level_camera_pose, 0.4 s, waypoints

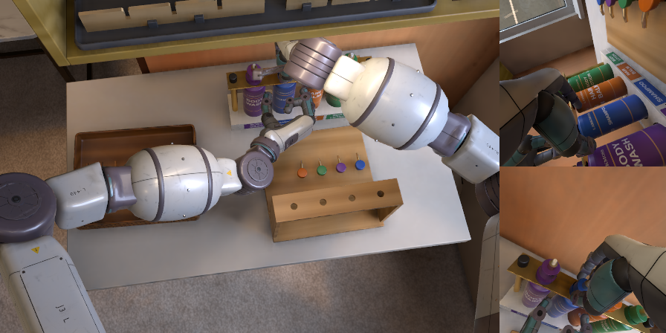R 80 975 587, -1 100 1, -7 -1 100, 21, tips 28 38 153, 30 80 155, 5 78 153. L 83 1028 543, -12 26 96, -99 0 -13, 42, tips 21 -16 153, 20 -103 155, 8 -54 93. Base. Camera 1195, 0 94 34, 100 0 0
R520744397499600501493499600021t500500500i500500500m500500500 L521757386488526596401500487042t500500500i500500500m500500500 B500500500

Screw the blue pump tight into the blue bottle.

R520746397499600500492500600007t498532487i499475492m501490496 L516756380488526596401500488036t500497500i501506500 B500501500
